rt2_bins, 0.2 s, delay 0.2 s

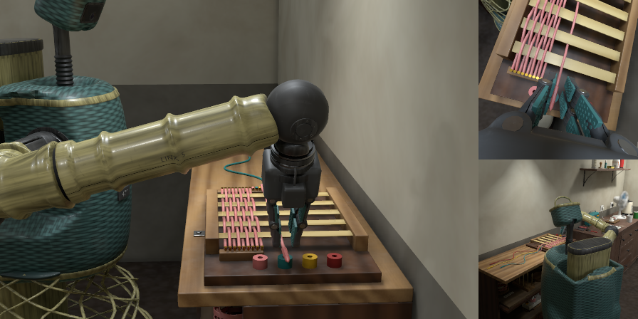R 731 -450 78, -15 41 -90, 94 35 1, 18. Base. Camera 925 -1334 432, -28 92 -26, 96 29 0

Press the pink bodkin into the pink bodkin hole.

0 128 128 128 127 127 128 215 128 128 128
